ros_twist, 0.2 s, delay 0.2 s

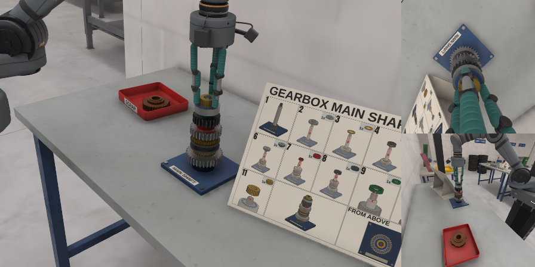R 529 -324 210, 0 0 -100, 6 100 0, 37. Camera -102 -951 614, 61 62 -49, 73 -68 5

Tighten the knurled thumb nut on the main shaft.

twist: {linear: {x: -0.001, y: -0.001, z: -0.002}, angular: {x: -0.01, y: 0.03, z: 1.97}}
gripper: {position: 0.052}
